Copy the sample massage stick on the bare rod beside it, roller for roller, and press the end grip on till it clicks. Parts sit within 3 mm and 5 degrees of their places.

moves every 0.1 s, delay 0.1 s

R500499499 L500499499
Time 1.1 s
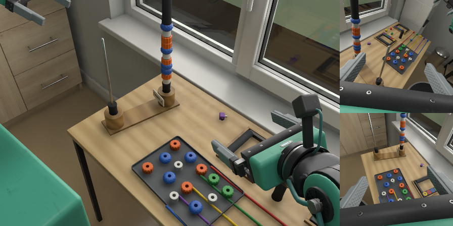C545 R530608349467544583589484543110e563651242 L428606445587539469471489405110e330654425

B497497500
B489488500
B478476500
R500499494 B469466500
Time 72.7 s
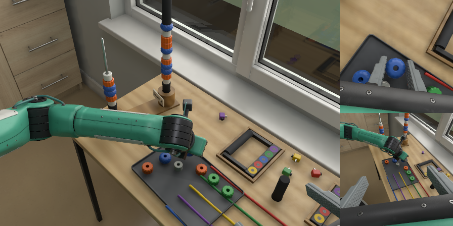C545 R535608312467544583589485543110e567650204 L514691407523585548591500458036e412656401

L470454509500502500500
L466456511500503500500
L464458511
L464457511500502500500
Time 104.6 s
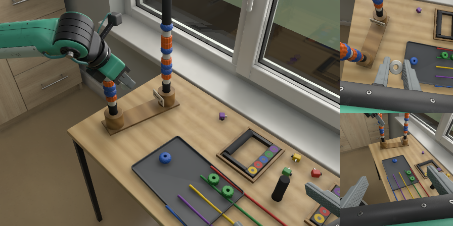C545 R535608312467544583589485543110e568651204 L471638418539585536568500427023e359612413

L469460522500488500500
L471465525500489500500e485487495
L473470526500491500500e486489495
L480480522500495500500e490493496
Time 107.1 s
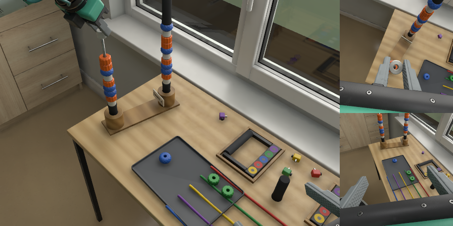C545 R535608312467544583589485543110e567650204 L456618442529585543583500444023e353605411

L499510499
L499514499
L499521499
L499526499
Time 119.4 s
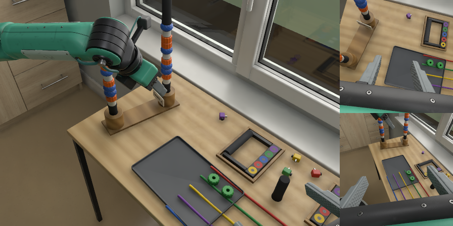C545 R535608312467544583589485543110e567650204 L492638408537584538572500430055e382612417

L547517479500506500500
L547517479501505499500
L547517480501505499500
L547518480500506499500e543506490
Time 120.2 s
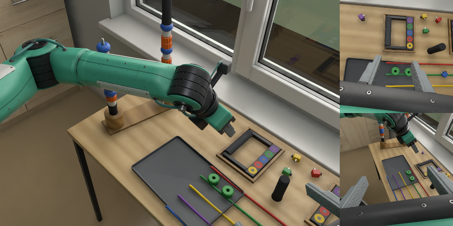C545 R535608312467544583589485543110e568650204 L535654391544584532559500419055e422619410

L547517480501505498500
L547517480500506498500
L546518480500506499500
L545518481500505499500
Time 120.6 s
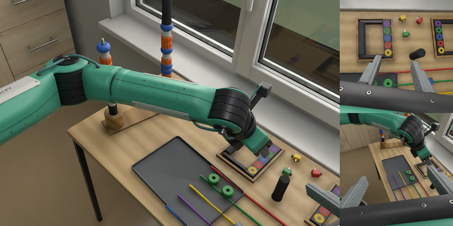C545 R535608312467544583589485543110e568650204 L556662382547584528552500414055e440623401

L543520482501505499500
L538521484501505499500
L526519489
L513515495500502499500
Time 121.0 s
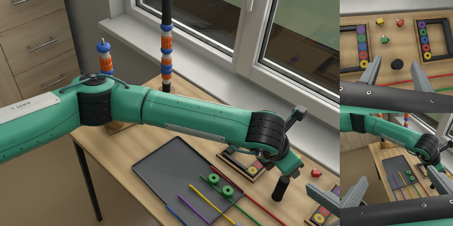C545 R535608312467544583589485543110e568650204 L574671374549583525545501411055e456626388

L504508499
L500502501500500499500
hold
hold
hold
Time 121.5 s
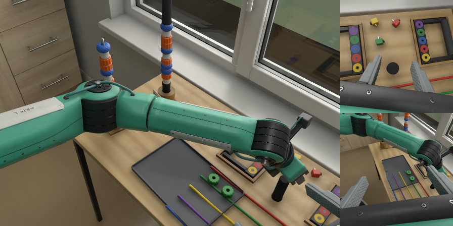C545 R535608312467544583589485543110e568650205 L576675373550583525545500410055e458629385

hold
L498498501
L497498501
hold
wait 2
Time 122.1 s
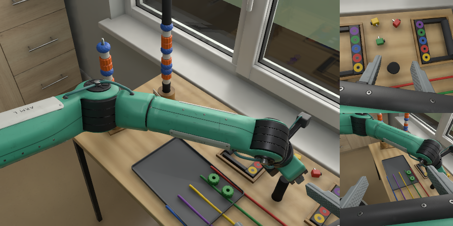C545 R535608312467544583589485543110e568650204 L576674373550583525545500410055e458628385

L498506500
L497515500
L497526500
L498534500500500500489
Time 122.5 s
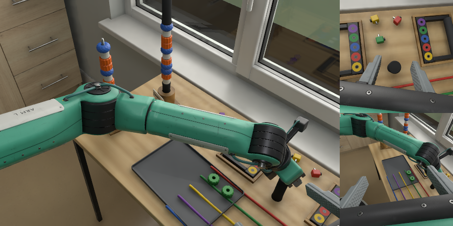C545 R535608312467544583589485543110e568650204 L575679373550583525545500410055e457630385

L499536499
L499531500
L498523500
L498516499
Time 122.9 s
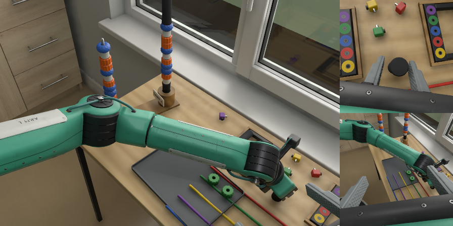C545 R535608312467544583589485543110e568650204 L575694373550583525545500410044e457638383

L499507499
L499501500
hold
L499499500500500500460
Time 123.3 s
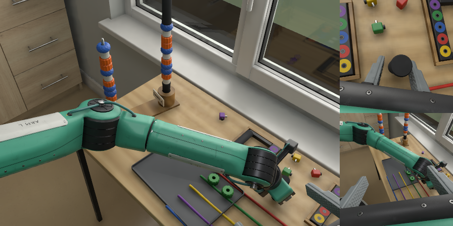C545 R535608312467544583589485543110e568650204 L575697373550583525545500410044e457640382

L499499499500500500460
L499499499500500500469
hold
L499498500
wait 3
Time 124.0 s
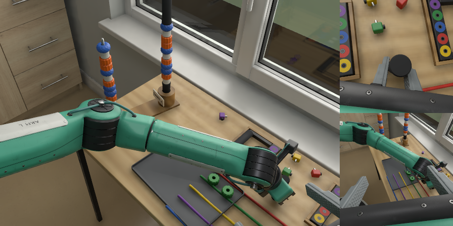C545 R535608312467544583589485543110e568650204 L575697373550583525545500410026e457640382

hold
L498491500
L496481500
L487471500500499499500
L476466501500498500500
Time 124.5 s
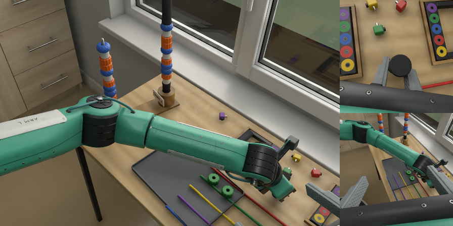C545 R535608312467544583589485543110e568650205 L574692373550583525545500411026e457638383

L464466501500497500500
L457468501500497500500
L453471501500497500500e470487527
L452473501500496501500
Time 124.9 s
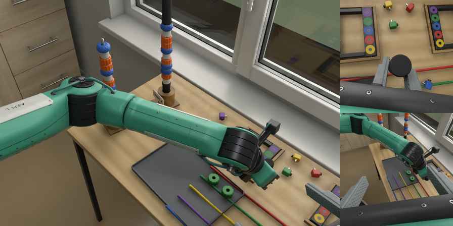C545 R535608312467544583589485543110e568650204 L558678374550582527548500412026e446633394

L452474501500496501500
L451474501500496501500
L451474502500496501500
L452474504500496501500
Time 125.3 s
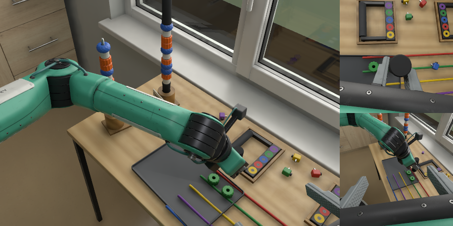C545 R535608312467544583589485543110e567650204 L538667374548582530553500415026e433628404

L452473505500496500500
L452473506500496500500
L453473508499495501500e466485514
L453473511499495501500e465483512
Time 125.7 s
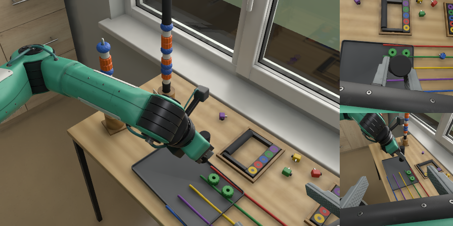C545 R535608312467544583589485543110e567650204 L518656376546582533558500419026e418624411

L454471513500495501500
L455471515500495501500
L456471517500495500500
L457471520500495500500
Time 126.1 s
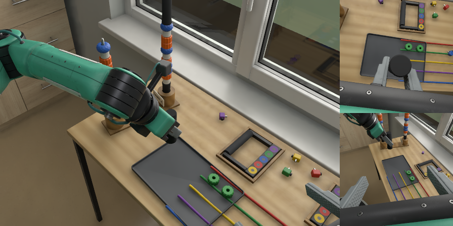C545 R535608312467544583589485543110e567650204 L498644382543583536564500423026e402617416

L458471524500494501500
L461470527500494501500
L464470530500494500500e458485499
L467471533500493500500e460486498
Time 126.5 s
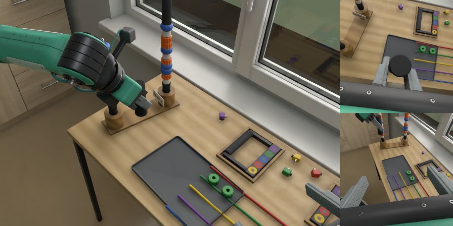C545 R535608312467544583589485543110e567650204 L481631393540583539570500429026e384611417

L470472536500493500500e465487495
L474472539500494500500
L478473542500494500500
L481475544500493500500
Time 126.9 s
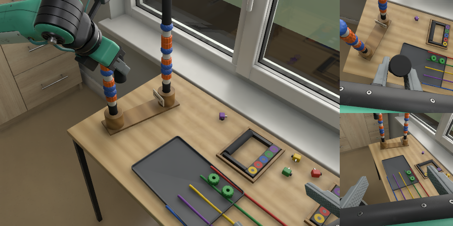C545 R535608312467544583589485543110e567650204 L469619409536583543577500436026e368605415

L482478546501494500500
L482481547501494500500
L481487545
L480494540501497500500
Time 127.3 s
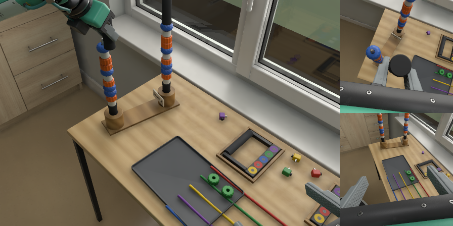C545 R535608312467544583589485543110e567650204 L462611430532583546582500443026e360603413

L482499530
L487501518
L493501508
hold
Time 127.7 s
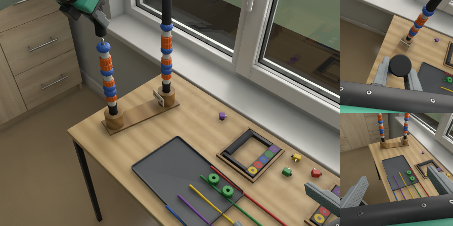C545 R534608312467544583589485543110e567650204 L455611441531583547583500444026e354604411

hold
hold
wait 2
L501499498
hold
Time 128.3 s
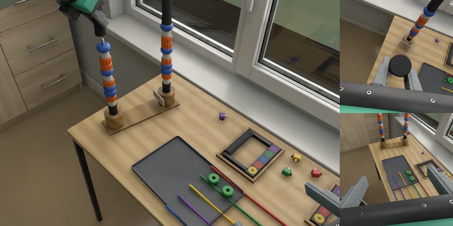C545 R535608312467544583589485543110e567650204 L455611441531583547583500444026e353605411

hold
hold
L499502499
L499506499
L499507499
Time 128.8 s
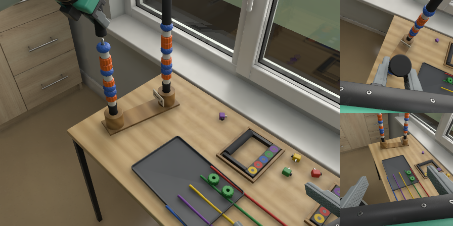C545 R535608312467544583589485543110e567650204 L456611441531583547583500444026e354605411

L499506500
L499506500
L499507499
L499508499
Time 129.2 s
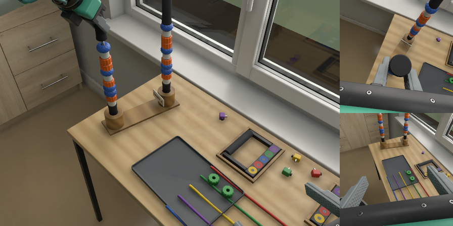C545 R535608312467544583589485543110e567650204 L456615441531583547583500444026e353606411

L499508499
L499507499
L499506499
L499506500
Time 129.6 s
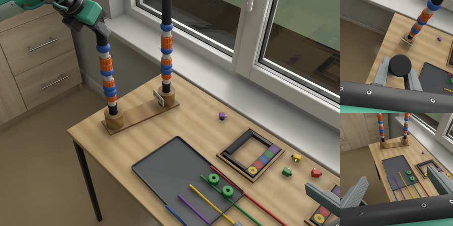C545 R535608312467544583589485543110e567650204 L456618441531583547583500444026e351607410

hold
hold
L500503500
L500501500e500498501
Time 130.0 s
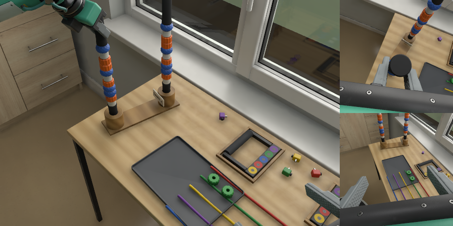C545 R535608312467544583589485543110e567650204 L455618441531582547583500444026e351607410

L500498500e500496499
L500496500
hold
hold
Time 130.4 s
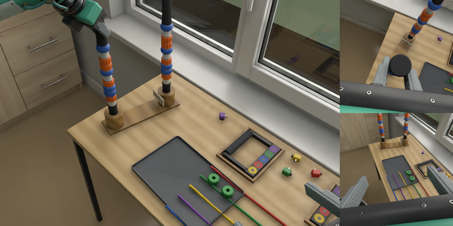C545 R535608313467544583589485543110e568651204 L455618441531583547583500444026e351606410

hold
L499497498500500499534
L499499498
L498499497
L497500495500500500531
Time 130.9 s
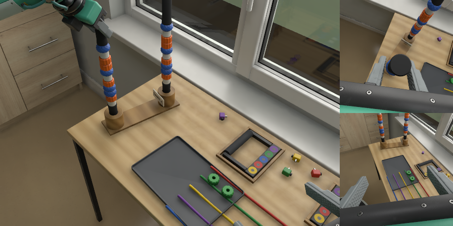C545 R534608312467544583589485543110e568650204 L455618441531583547583500444049e351606410

L493496489
L488490482
L482484473
L477481466
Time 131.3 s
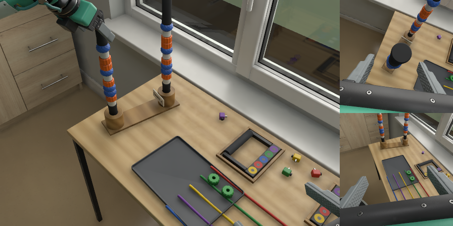C545 R535608313467544583589485543110e567650204 L453616437532583547583500444080e349606409

L476480464
L478482467
L484486475
L489491484
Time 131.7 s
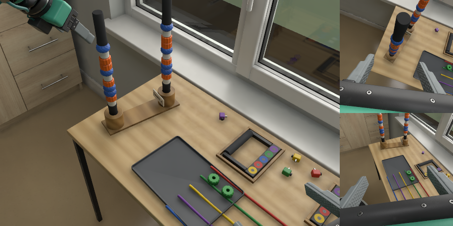C545 R534608312467544583589485543110e567650204 L443608423532582547583500444080e342603406

L494495492
hold
hold
hold
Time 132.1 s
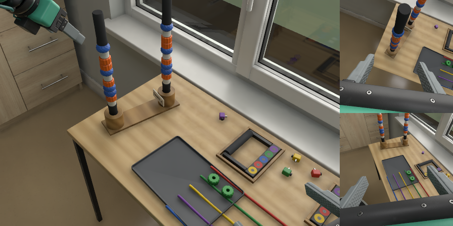C545 R535608312467544583589485543110e568650204 L440606419531583547583500444080e340602405

hold
hold
hold
hold
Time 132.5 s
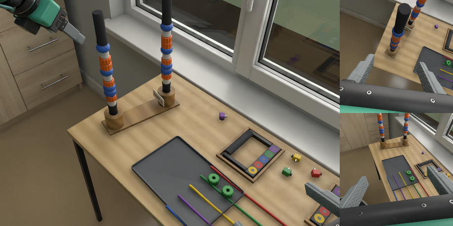C545 R535608312467544583589485543110e568650204 L440606419531583547583500444080e340602405

hold
hold
hold
hold
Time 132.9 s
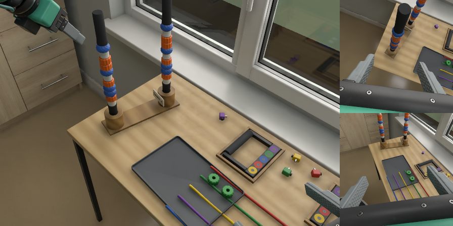C545 R535608312467544583589485543110e568650204 L440606419531583547583500444080e340602405

done
